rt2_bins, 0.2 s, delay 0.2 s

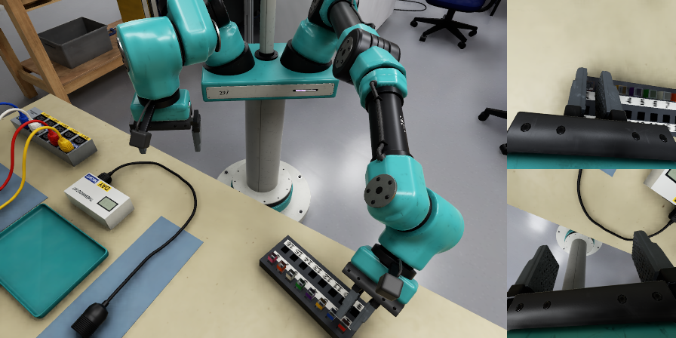R 636 -256 993, 0 0 -100, 0 -100 0, 94. L 942 43 882, 47 -57 -68, -77 -63 0, 15. Camera 1111 -129 1412, -68 5 -73, 7 100 1

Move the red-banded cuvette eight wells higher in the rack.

0 128 128 128 128 128 128 0 128 127 126 128 128 128 215
